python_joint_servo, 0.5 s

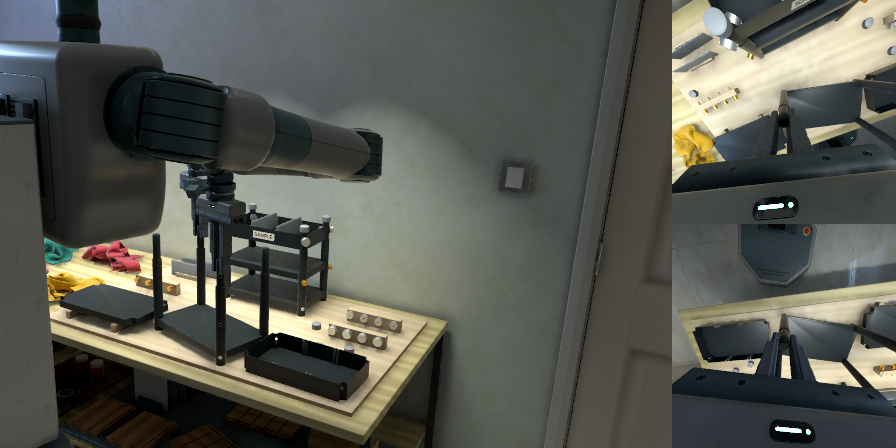R joints 79 1 -100 108 77 -84 -71, 423 113 1044, 0 0 -100, 2 100 0, 19. L joints 99 56 -124 104 -91 63 -134, 568 381 1044, 0 0 -100, -1 -100 0, 19. Torso joints 917. Base. Camera -410 -917 1511, 75 61 -26, 65 -76 5
right.servo_j([1.384, 0.021, -1.738, 1.879, 1.337, -1.470, -1.237])
right.gripper.move(0.019)
left.servo_j([1.733, 0.971, -2.160, 1.816, -1.594, 1.104, -2.333])
left.gripper.move(0.019)
torso.move(0.917)
base.move(0.000, 0.000, 0.000)

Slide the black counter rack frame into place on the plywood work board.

right.servo_j([1.416, 0.055, -1.732, 1.896, 1.367, -1.465, -1.415])
right.gripper.move(0.000)
left.servo_j([1.744, 1.053, -2.132, 1.931, -1.640, 1.153, -2.130])
left.gripper.move(0.000)
